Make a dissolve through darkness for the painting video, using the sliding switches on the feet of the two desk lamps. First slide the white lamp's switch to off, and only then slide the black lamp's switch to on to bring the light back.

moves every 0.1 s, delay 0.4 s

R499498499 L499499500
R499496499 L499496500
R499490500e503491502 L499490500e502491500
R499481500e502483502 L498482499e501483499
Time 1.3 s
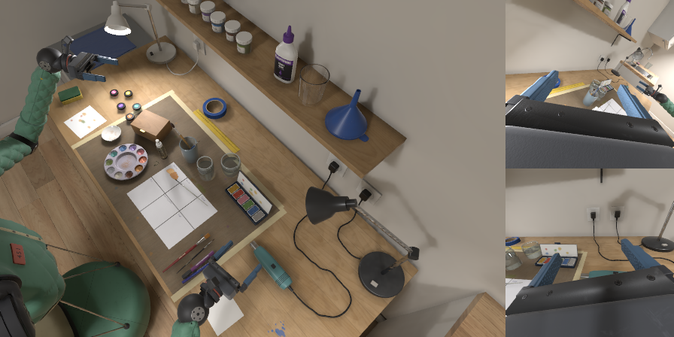C559 R496743321565508576576484437110e423763162 L369703477599512491493477403110e238792456

R499473499e503475502 L498474499e501476500
R498472499e505473501 L498472499e503475503
R499473500e505474501 L499473500e503476503
R499476500e504477502 L499477500e502478501
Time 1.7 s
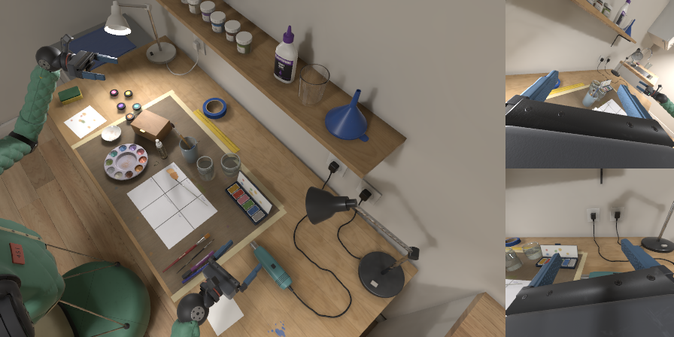C559 R496740322565508576576484437110e423762162 L369700477599512491493477403110e238791457

R499477499e502478502 L499478500e502479500
R499480499e501481502 L499480500e501481498
R499486499e500486503 L499486500e500486497
Re501493502
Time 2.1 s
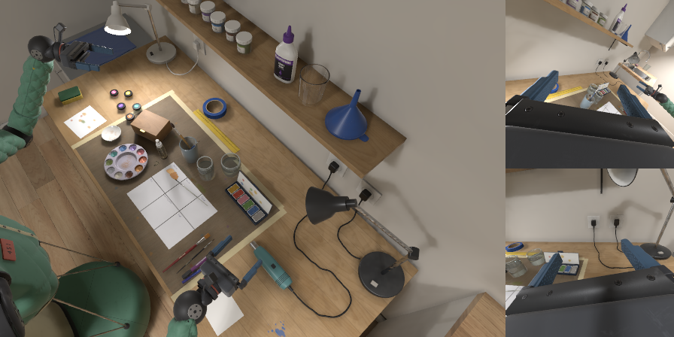C559 R496729321565508576576484437110e424751162 L369689477599512491493477403110e238780457

hold
hold
hold
L498498499
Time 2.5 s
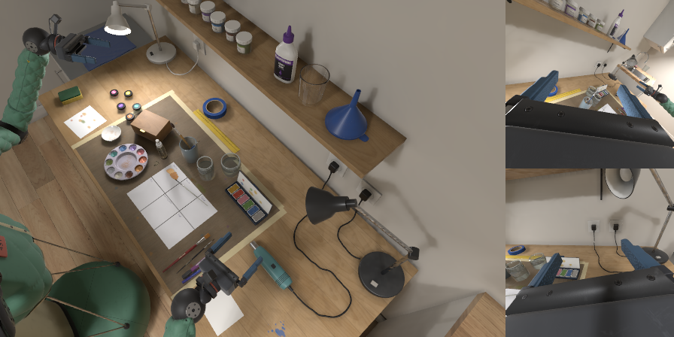C559 R496723321565508576576484437110e423743162 L369683477599512491493477403110e238772457

R500499499500500500476 L497499501500500500476
R503501499500501501500 L495503505
R510504497499502502460 L492508512500499501460
R518508496498503504473 L488515521500498503500
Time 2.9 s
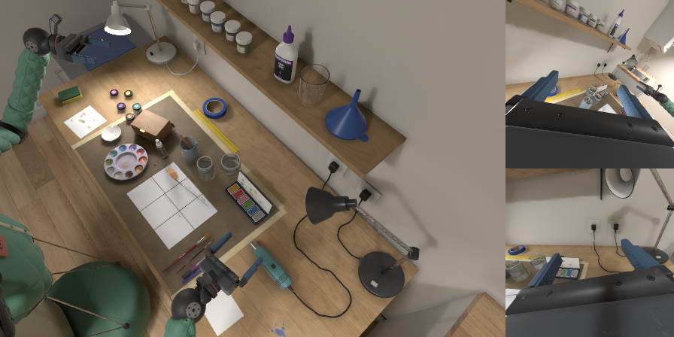C559 R496723321565508576576484437110e423743162 L369683477599512491493477403110e238772456

R525512494497504506468 L484522530500497505473
R531516493497505507500 L481527536501496506500
R535518492496506508472e519483507 L479530541501495506472
R536518492496506508500 L479532541500495507500
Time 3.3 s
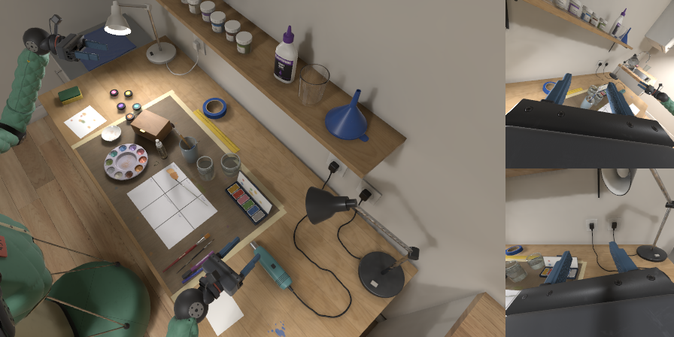C559 R500725321566510575575485436062e424743162 L367685480599513492495477403062e236773455

R537518491496507508483 L479533542500495507482e486499495
R536518491496507508500 L481532542500495507500e488497497
R536518491496506509500 L482532543501494508500e489495499
R536517491496506509500 L483532543501494508500
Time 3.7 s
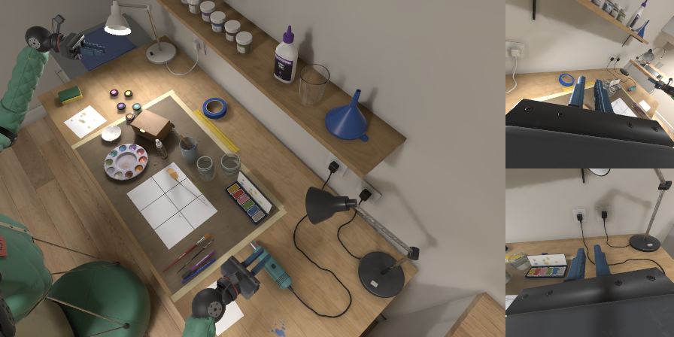C559 R513732318569521569572490431014e429736163 L360698496598521497502478403014e228772452

R536517491496506508500 L484533544501494508500
R535518492496506508500e517504518 L485534544500494509500
R535517492497506508500 L487533543500494509500
R535517492497507508500 L489533543501494509500
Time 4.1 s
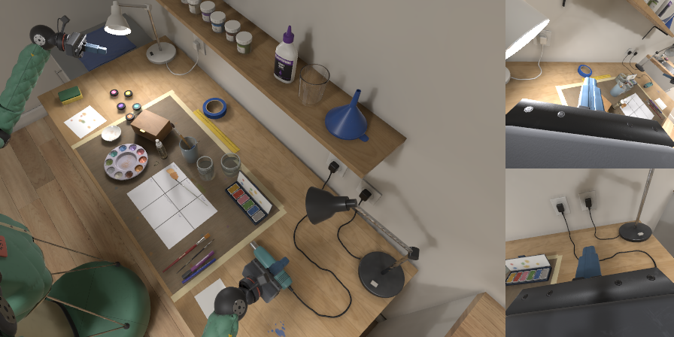C559 R529740315572534561566494425000e437728166 L352712514595532504512479403000e222772450

R536516492496507508500 L491533543501494509500
R535517493496506508500 L493533543501493509500e507490511
R535516493496506508500 L496534544501493510500e512490513
R535516493496506508500 L500533544501492510500e516489515
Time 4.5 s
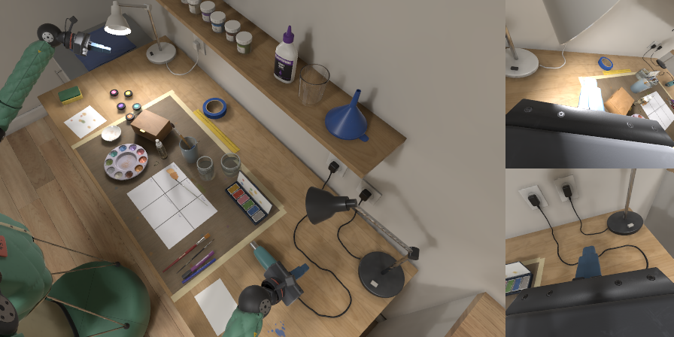C559 R545748312572545552560497420000e444726172 L346726532589543512522481404000e218768451

R536515493496506508500 L503532543501492510500e521489517
R536515494497506508500 L508533542501492510500e527491518
R536514494497506508500 L513532541501492511500e534492519
R537513495496507508500 L518531540501492511500e542493519
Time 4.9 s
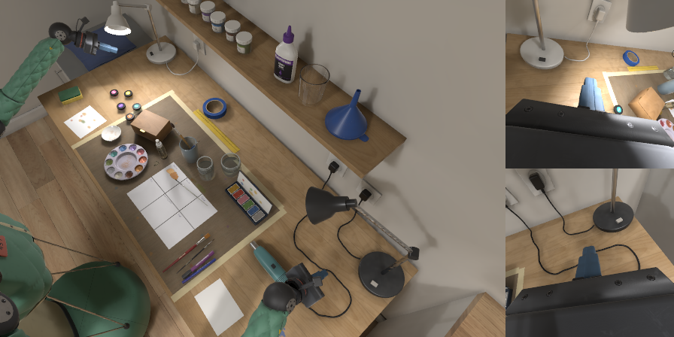C559 R561756310571556543552499415000e449732181 L344742551581555520533485407000e219763456

R536511496496507508500 L522528536501492511500e547494518
R532508498497506507500 L525523530501493510500e547495516
R526504499497504505500 L523516522501494508500e543496513
R517500500498503503500 L517509514501496506500
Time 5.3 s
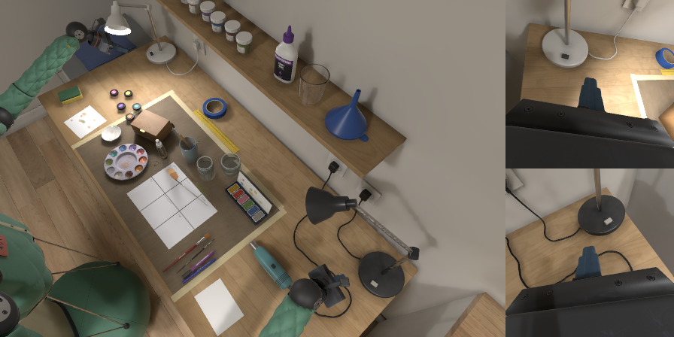C559 R576763308566567534545500411000e455739193 L348756569569566528544492411000e228759462

R509497500499502502500 L510503507501497503500
hold
R500498499
hold
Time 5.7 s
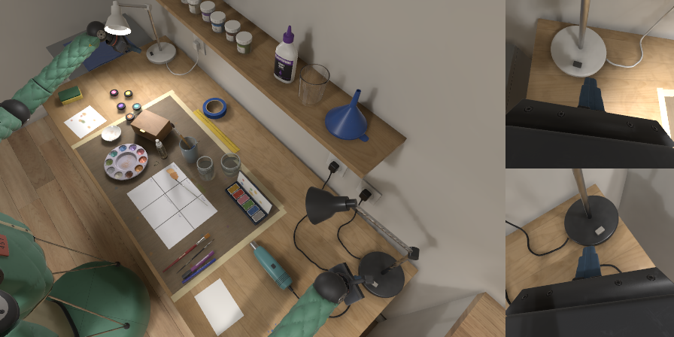C559 R590767308562574526539500408000e462742208 L357766582557575534553498415000e244757469

hold
hold
hold
R499497499 L498497499
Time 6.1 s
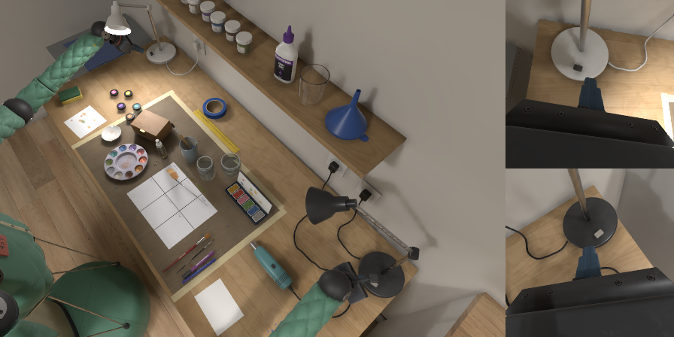C559 R591767308561575525537500407000e463742211 L359767583555575536554500416000e248756470

hold
hold
hold
L502502502
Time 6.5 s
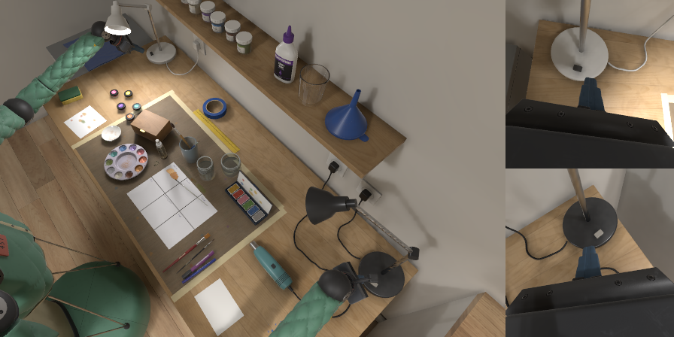C559 R591767308561575525537500407000e463742211 L359767583555575536554500416000e248756470

L506505504
L512511507
L516517510
L517522511
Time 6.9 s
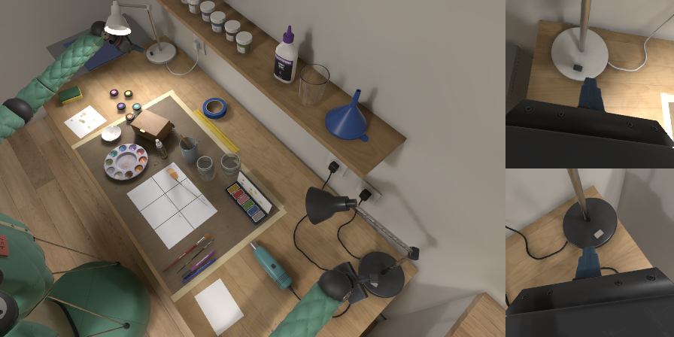C559 R591767308561575525537500407000e463742211 L359767583555575536554500416000e248756470

L515522511500500501500
R501500501 L510517507
R505504502 L504509505
R511511505 L499504504
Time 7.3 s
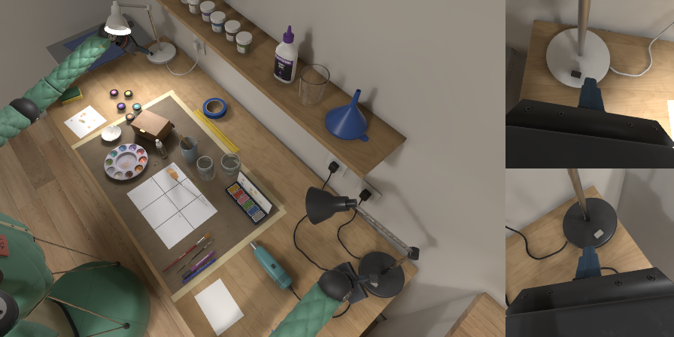C559 R591767308561575525537500407000e463742211 L365773587555575535554500416000e254756471

R516517508 L497501505
R517523510 L496499507
R516523507 L496499507
R511517504 L496498506
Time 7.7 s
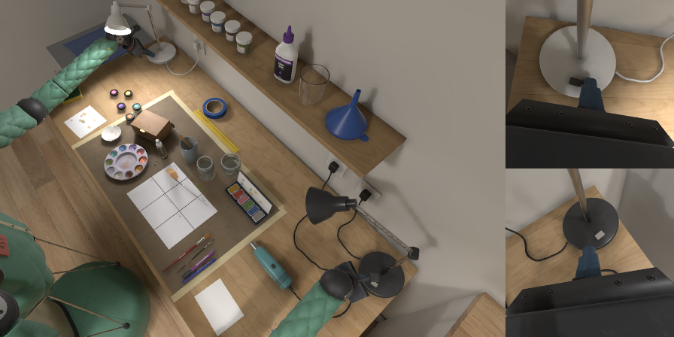C559 R593768309561575525537500407000e464743213 L368780590555576535554500416000e261757471

R506510501 L495498504
R502503500
R500499499500501500500
L498498500
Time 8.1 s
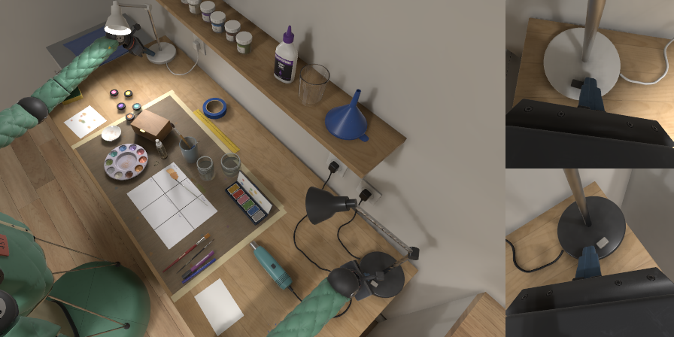C559 R600778313561575525537500407000e466746221 L367780593555576535554500416000e263756472

L498498500500500500500
hold
hold
R501498498 L498495499
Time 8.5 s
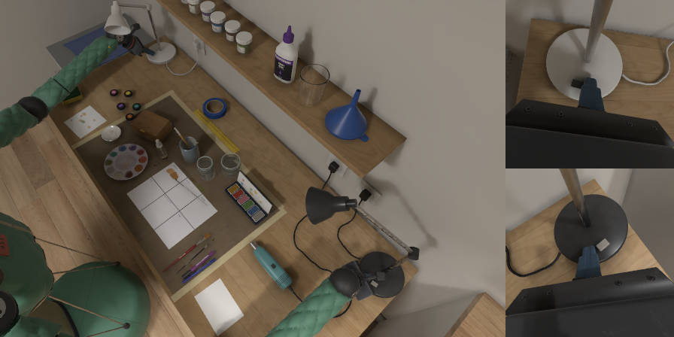C559 R601780313561576524537500407000e466747224 L367780594555576535554500416000e263755472

R504498496500499499500 L498492497
R506498494 L497488496
R506498493 L496489495e504501499
R505498494 L496491496
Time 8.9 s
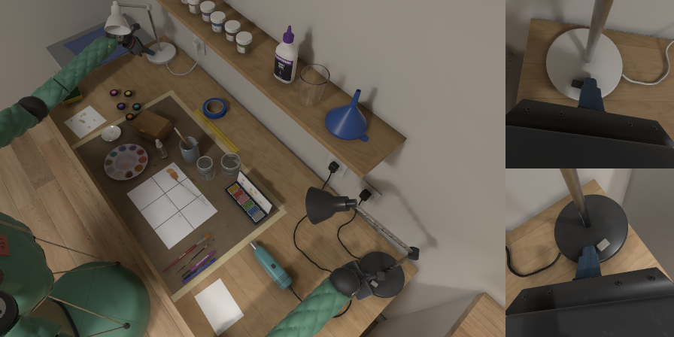C559 R601780313561576524537500407000e466747224 L367780594555576535554500416000e263755472

R504499495 L496493497
hold
L498497499
hold
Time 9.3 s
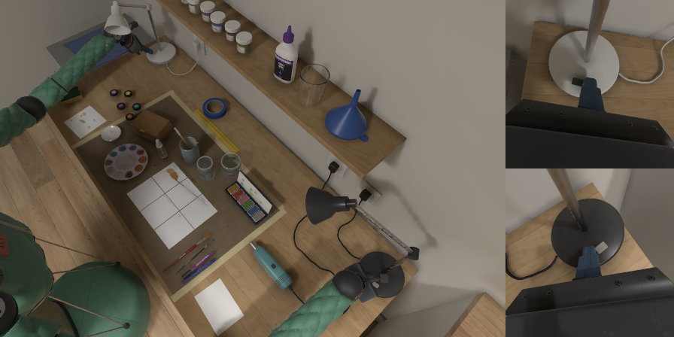C559 R604780311561575525538500407000e467746224 L365776592555576535554500416000e261755472

hold
hold
hold
R500499498 L499498499
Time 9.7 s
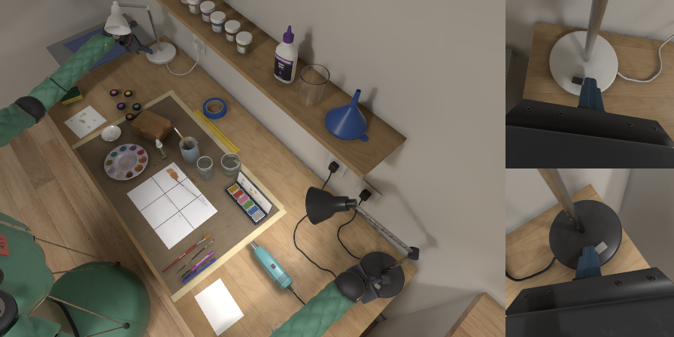C559 R605780311561575525538500407000e467746225 L365775592555576535554500416000e260755472

hold
hold
R497494499499501500500 L497496497501500499500
R494488499499501500530 L493494495501499499540
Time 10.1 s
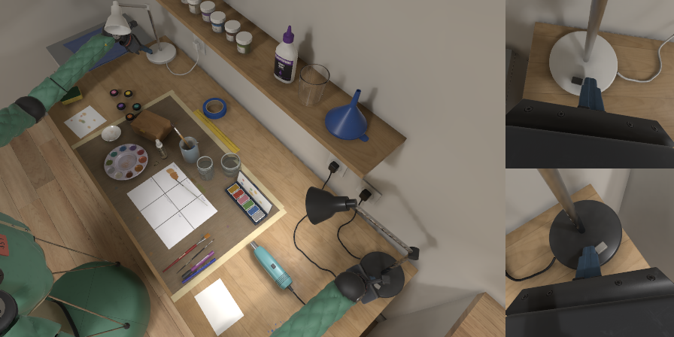C559 R605780311561575525538500407000e467746225 L365775592555576535554500416000e260755472

R487481497 L487490492500499499540
R480477494500501500540 L482488488500500500540
R471476490500500500540e494498481 L478486485500501500540
R466476487500500500540 L476484484500500500540
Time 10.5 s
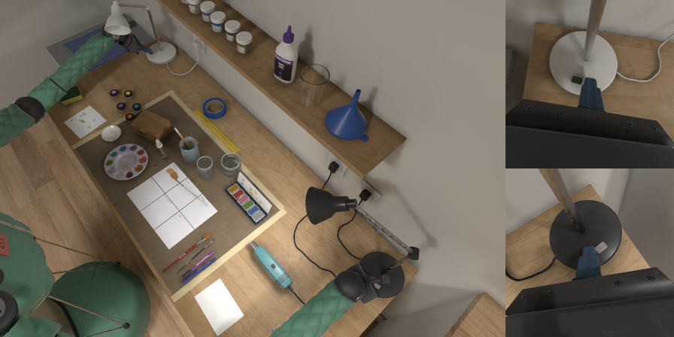C559 R604779311561575524537500407000e467746225 L364775591555575536554500416000e259755472

R467482488500500500540 L478484485500500500540e482501496
R473486490500500501538 L481487487500500500533
R481492493 L486492491
R488496495 L491494495
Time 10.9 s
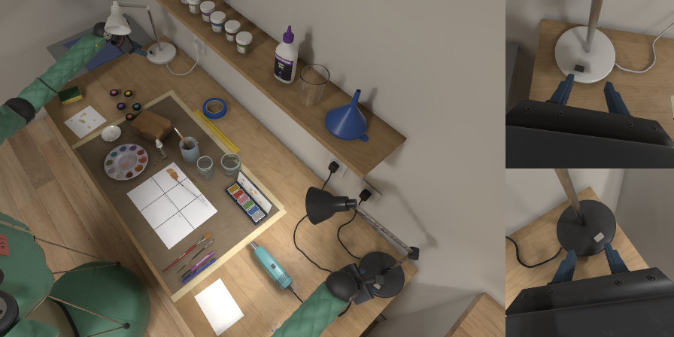C559 R595770307561575524537499407062e465744216 L357770586555575536554500416066e250755470

R494498498 L496497497
hold
R499498499 L499498499
hold
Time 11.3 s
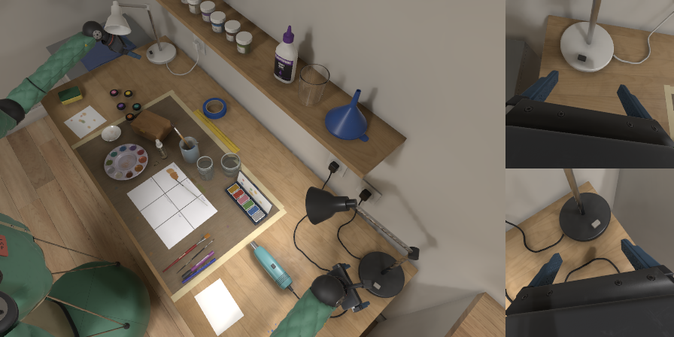C559 R585765304561576523536499407110e461740204 L350765581555575536555501416110e240755468

hold
hold
hold
R499499498
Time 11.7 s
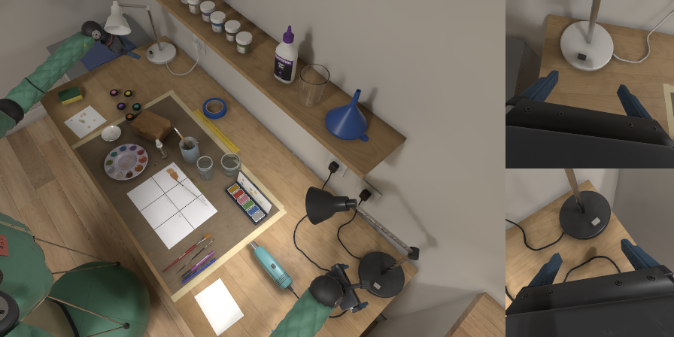C559 R584765303561576523537499407110e460740203 L350765581555575536555501416110e239755468

hold
R499498499
hold
hold
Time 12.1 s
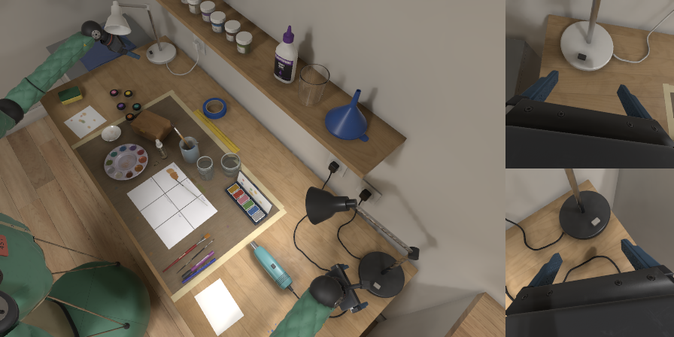C559 R584765303561576523537499407110e460740203 L349765581555575536555501416110e239755468

hold
hold
hold
hold
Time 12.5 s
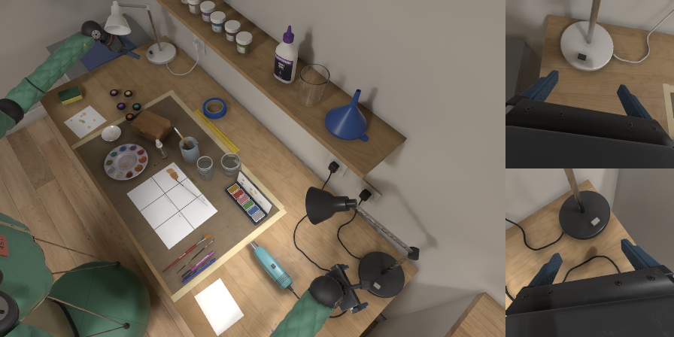C559 R584765303561576523537499407110e460740203 L350765581555575536555501416110e239755468

hold
hold
hold
hold
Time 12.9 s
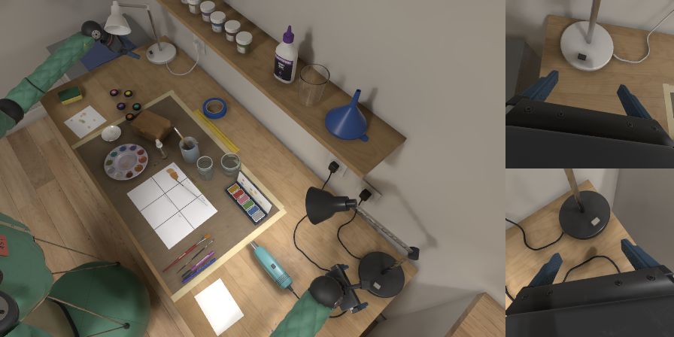C559 R584765303561576523537499407110e460740203 L350765581555575536555501416110e239755468

hold
hold
hold
hold
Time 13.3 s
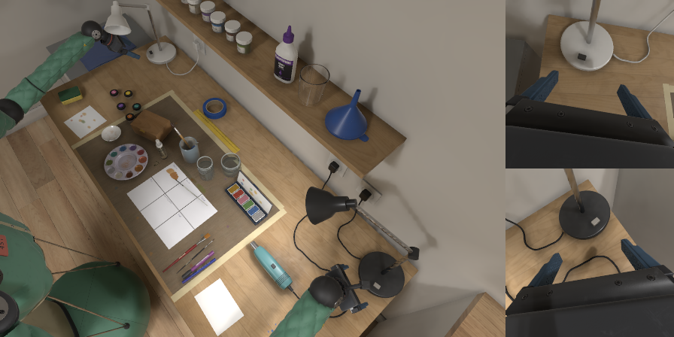C559 R584765303561576523537499407110e460740203 L350765581555575536555501416110e239755468

hold
hold
hold
hold
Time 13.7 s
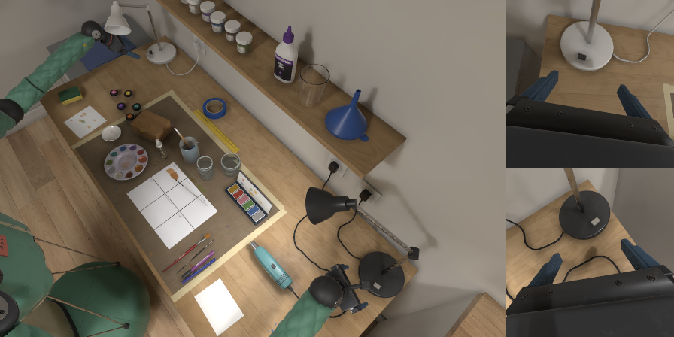C559 R584765303561576523537499407110e460740203 L350765581555575536555501416110e239755468

done
